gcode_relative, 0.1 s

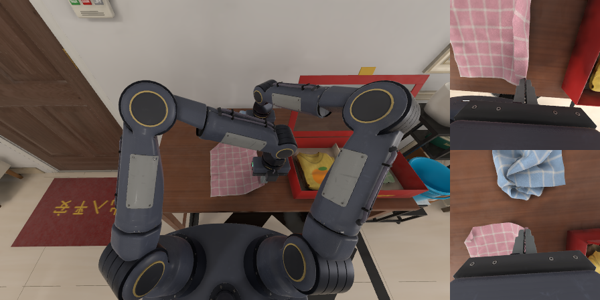R 550 -138 83, 10 1 -99, 2 -100 -1, 2. L 318 -144 85, 0 0 -100, 1 -100 0, 2. Base. Head 0 54. Camera 46 -1 651, 58 0 -81, 0 -100 0

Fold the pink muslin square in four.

T1 G91 G1 X-0.2 Y-4.0 Z-9.2 A-0.5 B0.3 C0.3 S1.6
T2 G91 G1 X-0.5 Y-4.6 Z-9.5 A0.0 B0.0 C0.0 S0.0
